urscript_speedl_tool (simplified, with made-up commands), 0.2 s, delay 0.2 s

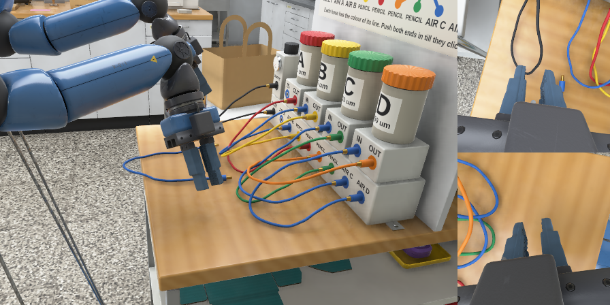R -19 350 573, 33 85 -42, -79 0 -62, 21. L -50 286 895, 49 85 20, 37 0 -93, 21. Base. Camera 415, 2 46 89, 100 -5 0

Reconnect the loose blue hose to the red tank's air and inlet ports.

right: speedl(in_tool([-0.036, -0.046, -0.042, 0.36, 0.01, -0.57]), a=5)
right: rq_move(199)
left: speedl(in_tool([-0.048, 0.067, 0.025, 0.03, 0.00, -0.03]), a=5)
left: rq_move(197)
set_base([0.000, 0.000, 0.00])
